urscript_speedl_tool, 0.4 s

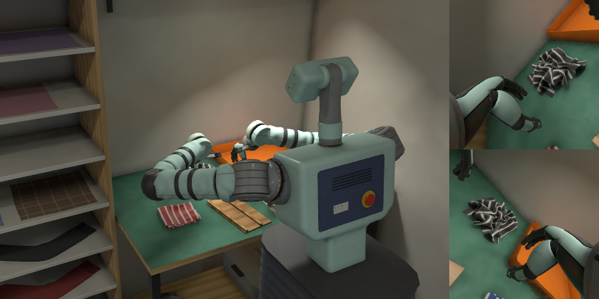R 76 911 1731, -3 100 5, -48 -6 88, 51, tips 13 7 105, 18 72 105, 3 71 105. L -110 922 1645, -3 100 4, 47 5 -88, 52, tips 13 -7 105, 18 -71 106, 3 -71 105. Base. Camera 1013, 1 44 90, 100 -2 0

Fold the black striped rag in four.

speedl(in_tool([0.022, 0.033, 0.019, 0.02, 0.00, 0.00]), a=5) # right
rq_move(142) # right
set_thumb([0.000, 0.016, 0.000]) # right
set_index([0.000, -0.027, 0.000]) # right
set_middle([0.000, -0.027, 0.000]) # right
speedl(in_tool([-0.004, -0.006, 0.002, 0.00, 0.00, 0.00]), a=5) # left
rq_move(91) # left
set_thumb([0.000, 0.000, 0.000]) # left
set_index([0.000, 0.000, 0.000]) # left
set_middle([0.000, 0.000, 0.000]) # left
set_base([0.000, 0.000, 0.000])
